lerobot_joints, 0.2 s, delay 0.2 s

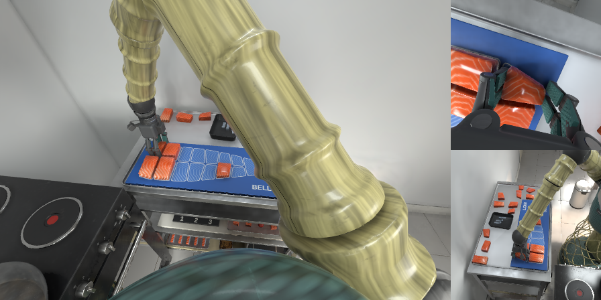R joints 133 -15 12 94 1 -37 -43, 765 12 37, 0 -1 -100, 87 -49 1, 73. Torso joints 628. Base. Head -23 46. Camera 124 -31 617, 64 -27 -72, -39 -92 0
{"j1.pos": 132.9, "j2.pos": -14.8, "j3.pos": 11.8, "j4.pos": 94.3, "j5.pos": 1.0, "j6.pos": -36.8, "j7.pos": -42.5, "grip.pos": 65, "t1.pos": 627.9, "forward.pos": 0.0, "left.pos": 0.0, "turn_left.pos": 0.0, "pan.pos": -22.8, "tilt.pos": 46.2}

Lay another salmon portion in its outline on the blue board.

{"j1.pos": 132.7, "j2.pos": -14.8, "j3.pos": 11.8, "j4.pos": 94.3, "j5.pos": 1.0, "j6.pos": -36.7, "j7.pos": -42.5, "grip.pos": 78, "t1.pos": 627.8, "forward.pos": 0.1, "left.pos": 0.0, "turn_left.pos": 0.0, "pan.pos": -22.9, "tilt.pos": 46.2}
